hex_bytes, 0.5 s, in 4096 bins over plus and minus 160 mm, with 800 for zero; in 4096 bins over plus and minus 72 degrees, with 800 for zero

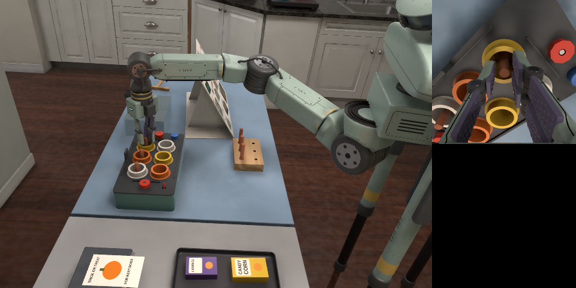R -202 607 931, 0 100 1, 69 -1 72, 20. Base. Camera 710, 3 55 83, 100 -5 0

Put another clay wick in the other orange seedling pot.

6089F360980A7F8801C56800800800
